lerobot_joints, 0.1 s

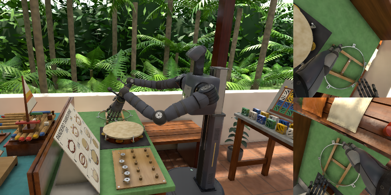R joints 49 63 -41 92 88 -66 113, 608 -317 111, 36 86 -36, 29 -47 -83, 30, tips 55 104 74, 27 143 96, 4 153 102, -17 142 101, -39 123 85. L joints 61 0 -46 69 52 -76 123, 640 -142 110, 3 -93 -37, -44 -34 83, 30, tips 55 -104 75, 26 -143 97, 4 -155 100, -18 -145 98, -39 -121 88. Torso joints 610. Base. Camera 652 1300 581, -17 -95 -26, -99 17 4
{"right_j1.pos": 48.6, "right_j2.pos": 63.5, "right_j3.pos": -40.6, "right_j4.pos": 92.0, "right_j5.pos": 87.5, "right_j6.pos": -66.0, "right_j7.pos": 113.0, "right_grip.pos": 31, "right_thumb_x.pos": 55.4, "right_thumb_y.pos": 103.6, "right_thumb_z.pos": 74.5, "right_index_x.pos": 26.7, "right_index_y.pos": 143.4, "right_index_z.pos": 96.4, "right_middle_x.pos": 4.5, "right_middle_y.pos": 153.2, "right_middle_z.pos": 102.3, "right_ring_x.pos": -17.3, "right_ring_y.pos": 142.0, "right_ring_z.pos": 101.3, "right_little_x.pos": -39.5, "right_little_y.pos": 122.8, "right_little_z.pos": 85.3, "left_j1.pos": 60.9, "left_j2.pos": -0.2, "left_j3.pos": -46.0, "left_j4.pos": 68.9, "left_j5.pos": 52.1, "left_j6.pos": -76.4, "left_j7.pos": 122.7, "left_grip.pos": 32, "left_thumb_x.pos": 55.5, "left_thumb_y.pos": -103.6, "left_thumb_z.pos": 74.7, "left_index_x.pos": 26.4, "left_index_y.pos": -143.0, "left_index_z.pos": 97.0, "left_middle_x.pos": 4.5, "left_middle_y.pos": -155.2, "left_middle_z.pos": 100.2, "left_ring_x.pos": -17.7, "left_ring_y.pos": -144.6, "left_ring_z.pos": 97.5, "left_little_x.pos": -39.4, "left_little_y.pos": -120.9, "left_little_z.pos": 88.0, "t1.pos": 609.7, "forward.pos": 0.0, "left.pos": 0.0, "turn_left.pos": 0.0}

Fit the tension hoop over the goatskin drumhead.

{"right_j1.pos": 47.9, "right_j2.pos": 63.2, "right_j3.pos": -40.8, "right_j4.pos": 91.9, "right_j5.pos": 87.1, "right_j6.pos": -65.2, "right_j7.pos": 112.9, "right_grip.pos": 31, "right_thumb_x.pos": 55.3, "right_thumb_y.pos": 103.6, "right_thumb_z.pos": 74.7, "right_index_x.pos": 26.7, "right_index_y.pos": 143.4, "right_index_z.pos": 96.4, "right_middle_x.pos": 4.6, "right_middle_y.pos": 152.6, "right_middle_z.pos": 102.7, "right_ring_x.pos": -17.6, "right_ring_y.pos": 144.9, "right_ring_z.pos": 97.4, "right_little_x.pos": -39.6, "right_little_y.pos": 122.4, "right_little_z.pos": 85.9, "left_j1.pos": 60.3, "left_j2.pos": -0.4, "left_j3.pos": -46.2, "left_j4.pos": 68.5, "left_j5.pos": 51.7, "left_j6.pos": -75.7, "left_j7.pos": 122.4, "left_grip.pos": 31, "left_thumb_x.pos": 55.4, "left_thumb_y.pos": -103.6, "left_thumb_z.pos": 74.8, "left_index_x.pos": 26.7, "left_index_y.pos": -142.7, "left_index_z.pos": 97.2, "left_middle_x.pos": 4.5, "left_middle_y.pos": -155.5, "left_middle_z.pos": 100.2, "left_ring_x.pos": -17.8, "left_ring_y.pos": -144.4, "left_ring_z.pos": 97.2, "left_little_x.pos": -40.4, "left_little_y.pos": -122.9, "left_little_z.pos": 84.9, "t1.pos": 609.8, "forward.pos": 0.0, "left.pos": 0.0, "turn_left.pos": 0.0}
